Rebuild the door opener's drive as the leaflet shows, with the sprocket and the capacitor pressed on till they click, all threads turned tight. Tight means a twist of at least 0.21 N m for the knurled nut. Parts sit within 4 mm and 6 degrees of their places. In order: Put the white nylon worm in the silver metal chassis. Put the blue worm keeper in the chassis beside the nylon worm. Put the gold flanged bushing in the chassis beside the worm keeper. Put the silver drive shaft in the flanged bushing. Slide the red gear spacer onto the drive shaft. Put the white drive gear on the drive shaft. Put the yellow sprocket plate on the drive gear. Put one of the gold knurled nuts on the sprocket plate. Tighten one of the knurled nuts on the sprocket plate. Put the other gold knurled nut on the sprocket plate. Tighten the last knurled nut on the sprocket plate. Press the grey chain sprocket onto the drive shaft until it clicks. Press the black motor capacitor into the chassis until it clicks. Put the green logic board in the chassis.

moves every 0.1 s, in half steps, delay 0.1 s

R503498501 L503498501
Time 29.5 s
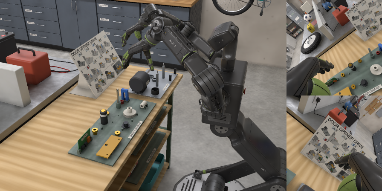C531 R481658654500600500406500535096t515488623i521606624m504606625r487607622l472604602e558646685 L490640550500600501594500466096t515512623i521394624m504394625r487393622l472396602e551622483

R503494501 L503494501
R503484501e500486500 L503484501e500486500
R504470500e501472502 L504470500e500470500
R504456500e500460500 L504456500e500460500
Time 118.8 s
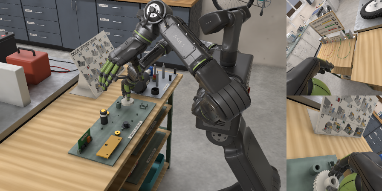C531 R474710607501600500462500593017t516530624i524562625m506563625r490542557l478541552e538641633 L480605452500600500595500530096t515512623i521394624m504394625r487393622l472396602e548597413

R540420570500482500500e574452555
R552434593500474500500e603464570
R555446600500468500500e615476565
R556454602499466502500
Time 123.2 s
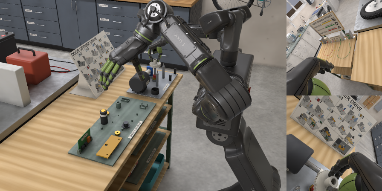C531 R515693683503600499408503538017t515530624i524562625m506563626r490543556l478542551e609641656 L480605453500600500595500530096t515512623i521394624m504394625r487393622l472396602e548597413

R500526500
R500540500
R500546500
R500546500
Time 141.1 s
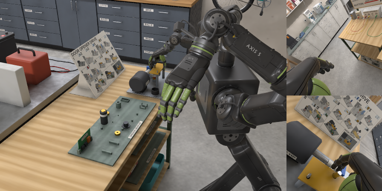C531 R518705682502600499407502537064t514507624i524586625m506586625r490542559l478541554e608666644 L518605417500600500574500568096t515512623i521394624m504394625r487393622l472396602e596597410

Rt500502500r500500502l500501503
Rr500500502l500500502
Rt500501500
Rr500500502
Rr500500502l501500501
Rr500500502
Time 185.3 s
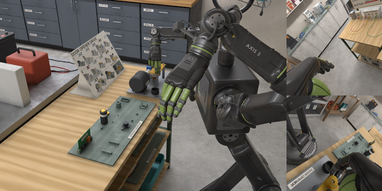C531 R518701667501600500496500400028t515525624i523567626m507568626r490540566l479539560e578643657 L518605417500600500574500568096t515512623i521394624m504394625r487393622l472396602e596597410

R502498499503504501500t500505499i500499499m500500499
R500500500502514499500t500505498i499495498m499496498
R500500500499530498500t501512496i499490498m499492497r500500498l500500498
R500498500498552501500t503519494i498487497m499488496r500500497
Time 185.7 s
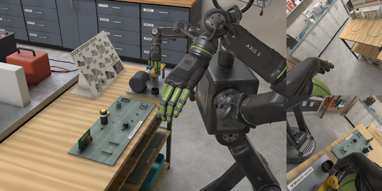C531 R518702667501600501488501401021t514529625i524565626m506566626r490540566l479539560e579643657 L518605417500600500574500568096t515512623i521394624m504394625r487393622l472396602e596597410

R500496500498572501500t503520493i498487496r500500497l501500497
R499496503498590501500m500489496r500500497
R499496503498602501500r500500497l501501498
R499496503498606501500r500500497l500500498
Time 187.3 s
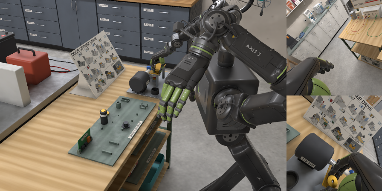C531 R518702667501600499409501541019t515529624i524563626m506564625r490543556l478541551e595605642 L517605417500600500574500568096t515512623i521394624m504394625r487393622l472396602e596597410

R499498498499558498500
R499498498500570500500
R499498498499584498500
R496498498497598499500e455534533
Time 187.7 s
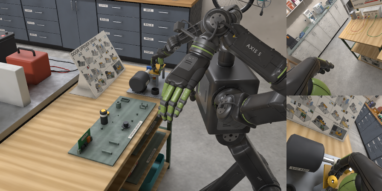C531 R518701667500600499442501582019t515529624i524563626m506564625r490543556l478541551e599617646 L518605417500600500574500568096t515512623i521394624m504394625r487393622l472396602e596597410

R496498498499598498500
R498498497499586498500
R498500497498566497500
R498500497496546498500
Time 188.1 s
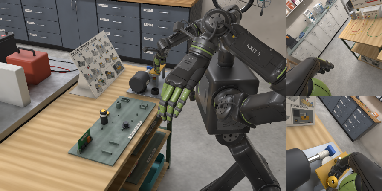C531 R517701667499600500496500600019t514529624i524563626m506564625r490543556l478541551e590622651 L518605417500600500574500568096t515512623i521394624m504394625r487393622l472396602e596597410

R499498496497526499500
hold
hold
Rt504520493
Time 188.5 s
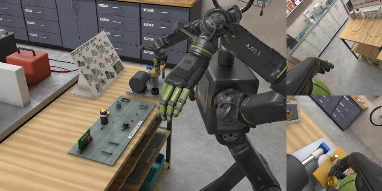C531 R517701667499600500512500599019t514529624i524563626m506564625r490543556l478541551e585625654 L518605417500600500574500568096t515512623i521394624m504394625r487393622l472396602e596597410

Rt504517495i498490497m500492497
Rt501507498i499496499m500496499
R498500497500498500500t499499500i500501500m500501500
R498500497500488500500t499497500i500502500m500503500
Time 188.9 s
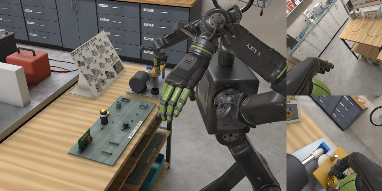C531 R517701667500600500512500599021t514528624i524564626m506564626r490543556l478541551e585625654 L518605417500600500574500568096t515512623i521394624m504394625r487393622l472396602e596597410

R498498497500474500500t500496500i500504500m500504500
R499498498500452500500t500494500i500507500m500506500r500498504l500499503
R500498500502432499500t501496500m500505499
R502498499503414501500t501499500i499503499r500498507l501498506
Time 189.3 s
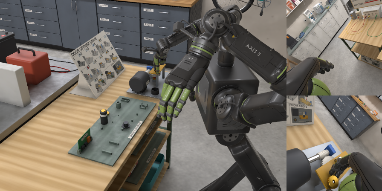C531 R517701667500600499486501599032t514523624i524570626m506570626r490542558l478541552e589622652 L518605417500600500573500568096t515512623i521394624m504394625r487393622l472396602e596597410

R502496499501402502500m500500499l500499504
R502496499501408502500m500499500r500500504l500500502
R500496500501424502500r500500502l500500502
R498498501501432502500r500500502l501499502
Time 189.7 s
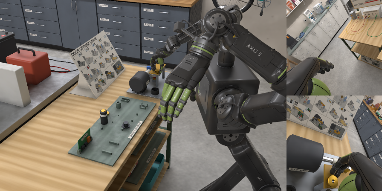C531 R518701667501600499424502565034t515523624i523571625m506571625r490541564l478540557e599611644 L518605417500600500573500568096t515512623i521394624m504394625r487393622l472396602e596597410

R498498501501444502500l501500502e456436482
R496496505504462502500r500500501e454448486
R498496508504476502500l500500501e493492497
R501498504503480501500
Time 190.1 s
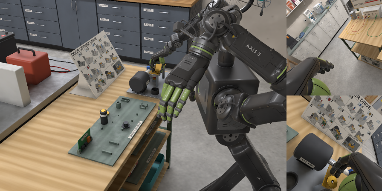C531 R518701667501600500408501540034t515523624i523571625m506571625r490541566l479539559e592602641 L517605417500600500573500568096t515512623i521394624m504394625r487393622l472396602e596597410

R500498500500478500500e553558514
R502498499500476500500
R499500498500476500500e533550509
R496500498502478499500
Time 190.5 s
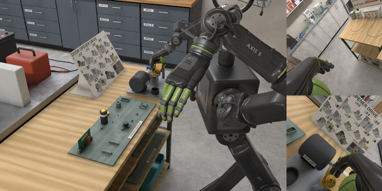C531 R518701668500600500403500524034t515523624i523571625m506571625r490540566l478539560e601612643 L518605417500600500574500568096t515512623i521394624m504394625r487393622l472396602e596597410

R497498499502478499500
R499498498502474499500
R500500500502452499500
R499500498502428499500e500580522
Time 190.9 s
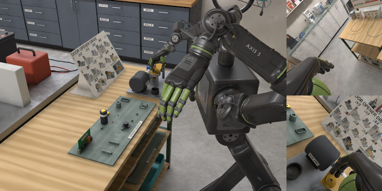C531 R518701667501600500400501504034t515523624i523571625m506571625r490540566l478539560e605621645 L518605417500600500574500568096t515512623i521394624m504394625r487393622l472396602e596597410

R497500499502412499500
R497500499502402499500
R496500498503394501500
R498500497503392501500
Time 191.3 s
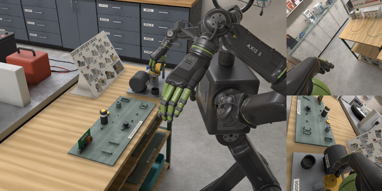C531 R518701667500600500419500441034t515523624i523571625m506571625r490540566l478539560e601637650 L518605417500600500574500568096t515512623i521394624m504394625r487393622l472396602e596597410

R499500496503398498500
R501500497503410498500
R499500498503428498500
R499500498502448499500
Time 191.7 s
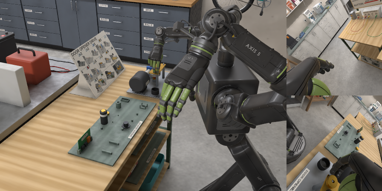C531 R518701667499600500477500403034t515523624i523571625m506571625r490540566l478539560e585641656 L518605417500600500574500568096t515512623i521394624m504394625r487393622l472396602e596597410

R501500497502468499500
hold
hold
hold
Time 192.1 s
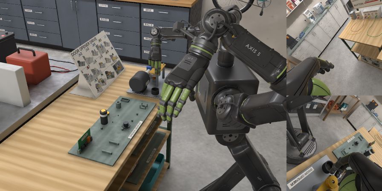C531 R518701667499600500496500400034t515523624i523571625m506571625r490540566l478539560e578642657 L518605417500600500574500568096t515512623i521394624m504394625r487393622l472396602e596597410

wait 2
R497498499t500506500i500496500m500495500
Rt500511500i500490500m500489500
Rt500510500i500490500m500490500
R500498500501504497500t500501500i500499500m500501500
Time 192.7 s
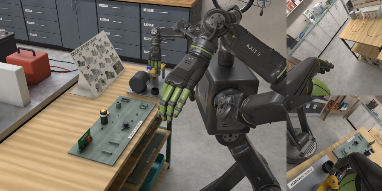C531 R518701667500600500496500400022t515529625i524566625m506566626r490540566l478539560e578642657 L518605417500600500574500568096t515512623i521394624m504394625r487393622l472396602e596597410

R500498500499516498500t501507498i500499499m500497498r500500499l500500499
R500498500500532500500t502515495i499495498m500493496r500500497l501500497
R500498500500552500500t502520493i499491497m499489496
R500498500498570501500t502518494r500500497l501501497
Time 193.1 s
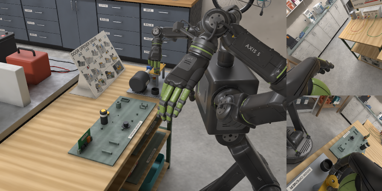C531 R518702668501600501479501402020t515531624i524566625m507566625r490540564l479539558e580642657 L517605417500600500574500568096t515512623i521394624m504394625r487393622l472396602e596597410

R500496500498588501500t502518494i498490497m499488496r500500497
R500496500498602501500l501501498
R498496501498608501500i498489497r500500497l500500498
R498494501498606501500
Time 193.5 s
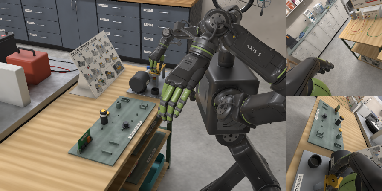C531 R518702667501600500423501436020t516531624i524566625m506565625r490540561l479540555e595638653 L518605417500600500573500568096t515512623i521394624m504394625r487393622l472396602e596597410

R497494502498598501500r500501497l500500498
R498496504499590503500
R497494502499574503500
R495494503499548503500t499518494m500491496r500501498l500501499e485434486
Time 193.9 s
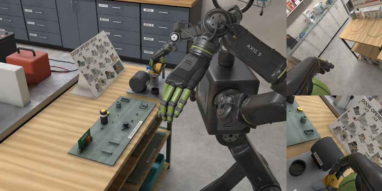C531 R518702667501600499400501501019t517531624i524566625m506564625r490541558l479540552e605626646 L518605417500600500573500568096t515512623i521394624m504394625r487393622l472396602e596597410

R495494503501532502500
R495494503501526502500e474450491
R495494503501526502500i498490497r499501499l500501499e470452492
R496494505501526502500e460446488
